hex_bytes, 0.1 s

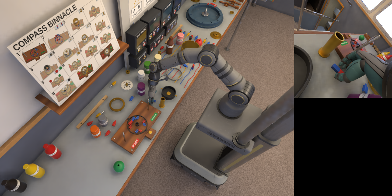R 47 1051 650, 0 100 0, -28 0 -96, 24, tips 13 21 105, 20 57 106, 5 58 106. Base. Camera 1069, 1 85 53, 100 -1 0

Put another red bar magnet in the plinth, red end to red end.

7F97FF805800800800B30800800800800800800800800800800800800
